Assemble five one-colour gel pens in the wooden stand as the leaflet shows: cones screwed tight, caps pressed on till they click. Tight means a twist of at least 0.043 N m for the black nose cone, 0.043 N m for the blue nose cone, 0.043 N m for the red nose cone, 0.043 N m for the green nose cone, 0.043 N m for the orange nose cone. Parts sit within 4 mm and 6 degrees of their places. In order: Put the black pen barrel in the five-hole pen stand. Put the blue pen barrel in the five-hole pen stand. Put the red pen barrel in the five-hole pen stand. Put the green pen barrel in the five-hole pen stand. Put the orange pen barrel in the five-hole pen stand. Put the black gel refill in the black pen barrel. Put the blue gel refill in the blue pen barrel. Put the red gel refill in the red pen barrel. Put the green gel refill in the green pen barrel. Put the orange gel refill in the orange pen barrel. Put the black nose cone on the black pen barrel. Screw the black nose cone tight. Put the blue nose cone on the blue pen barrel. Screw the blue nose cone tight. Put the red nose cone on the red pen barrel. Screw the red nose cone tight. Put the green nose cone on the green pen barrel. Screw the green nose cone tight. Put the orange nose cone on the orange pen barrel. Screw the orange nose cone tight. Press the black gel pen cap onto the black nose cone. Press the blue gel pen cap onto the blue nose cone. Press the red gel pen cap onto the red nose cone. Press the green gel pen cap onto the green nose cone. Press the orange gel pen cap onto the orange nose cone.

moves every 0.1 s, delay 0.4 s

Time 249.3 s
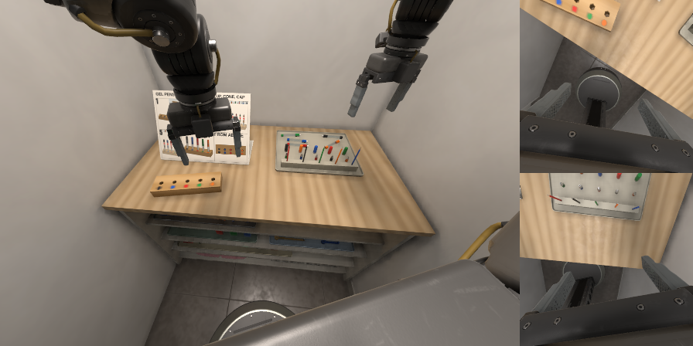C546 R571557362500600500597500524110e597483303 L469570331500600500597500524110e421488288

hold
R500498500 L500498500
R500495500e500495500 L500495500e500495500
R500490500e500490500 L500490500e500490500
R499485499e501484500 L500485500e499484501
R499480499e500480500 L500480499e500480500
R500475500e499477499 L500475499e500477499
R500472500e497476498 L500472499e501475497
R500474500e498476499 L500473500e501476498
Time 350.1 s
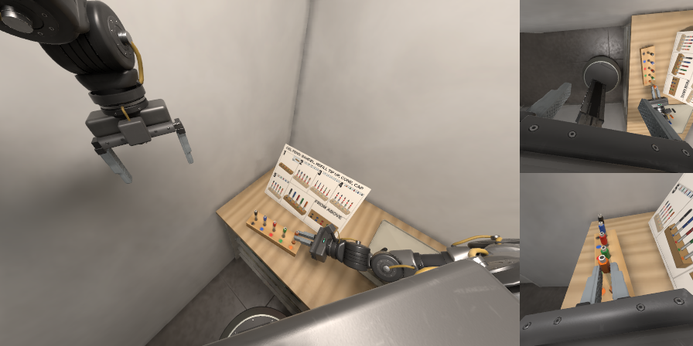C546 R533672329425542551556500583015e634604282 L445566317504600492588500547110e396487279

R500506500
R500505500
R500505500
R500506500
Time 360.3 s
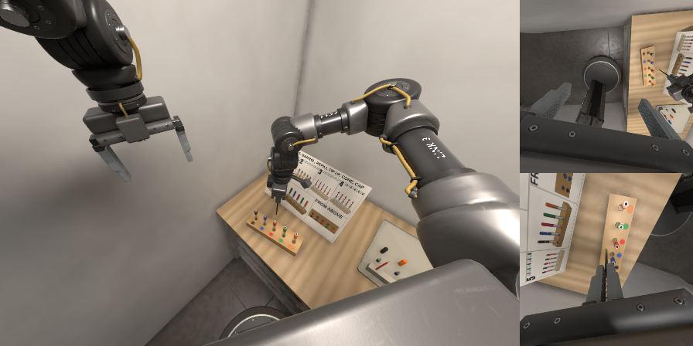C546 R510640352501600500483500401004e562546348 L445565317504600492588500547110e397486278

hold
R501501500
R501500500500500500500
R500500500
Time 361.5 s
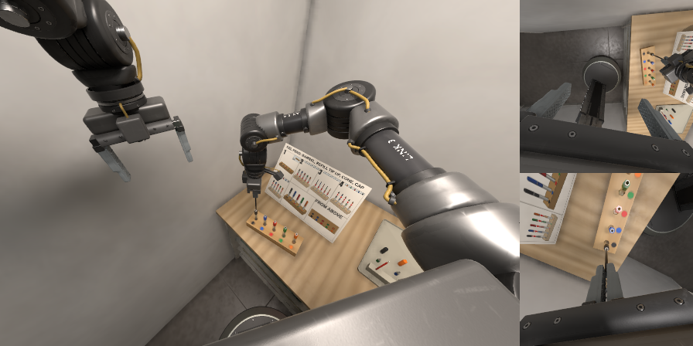C546 R493643357500600500493500400004e547549347 L445565317504600492588500547110e397487278

R500500500
hold
hold
R500514500
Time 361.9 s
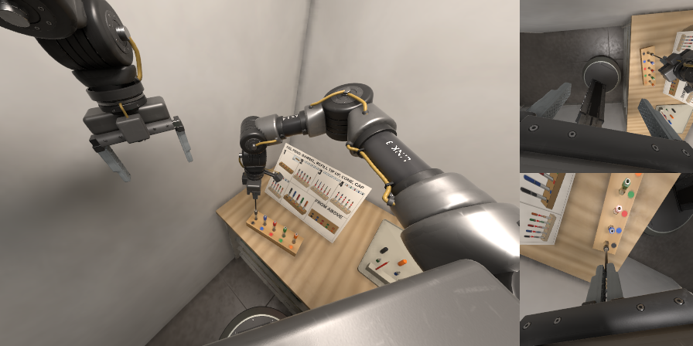C546 R493644357500600500493500400004e547550347 L445565317504600492588500547110e396487278

R500528500
R500539499
R500540500
R500540500
R500535500
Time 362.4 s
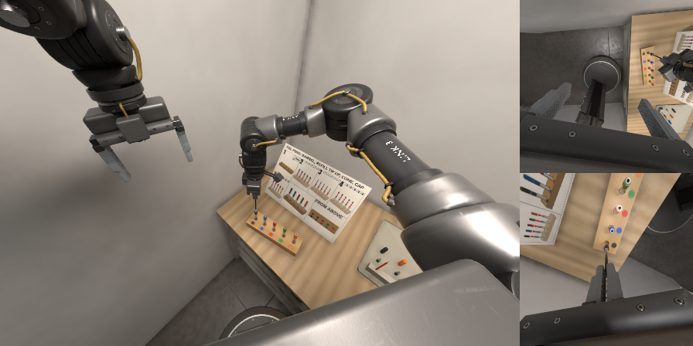C546 R493646357500600500493500400004e547551347 L445565317504600492588500547110e396487278

R500525500
R500514499
R500506500
hold
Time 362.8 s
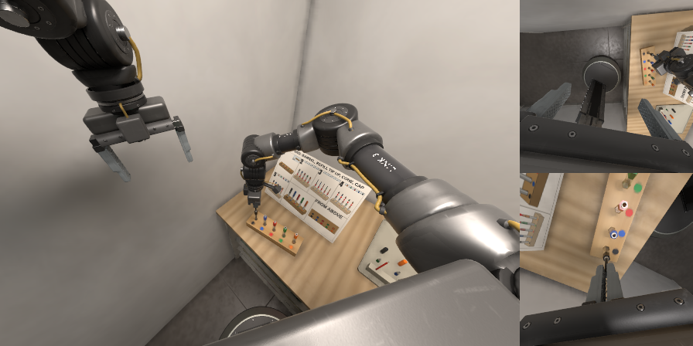C546 R493664357500600500493500400004e544565346 L445565317504600492588500547110e397486278

R500500500
hold
hold
R500500500500500500516
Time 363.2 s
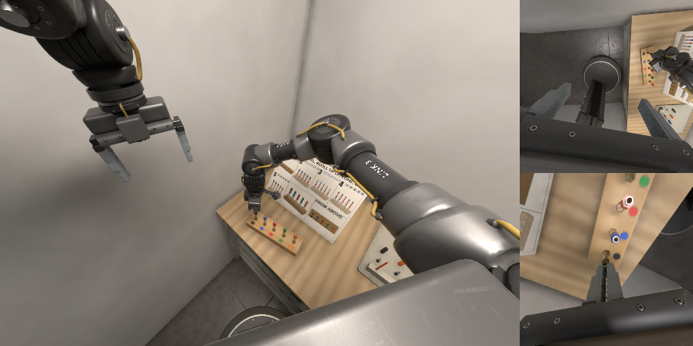C546 R493669357500600500493500400004e543567346 L445565317504600492588500547110e396487278

hold
hold
hold
hold
hold
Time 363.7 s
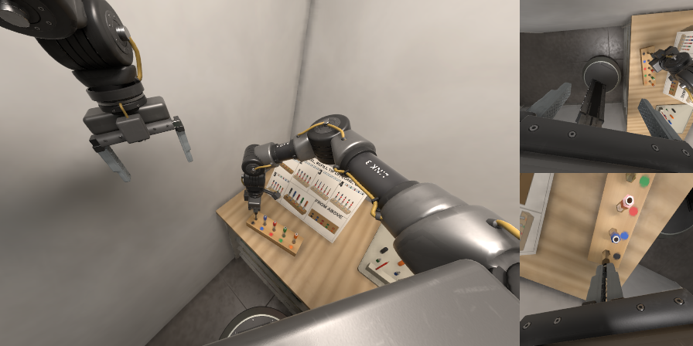C546 R493669357500600500493500400015e543567346 L445565317504600492588500547110e396487278

R500487500
R502476499
R512475495500505500500
R526483488500510500500
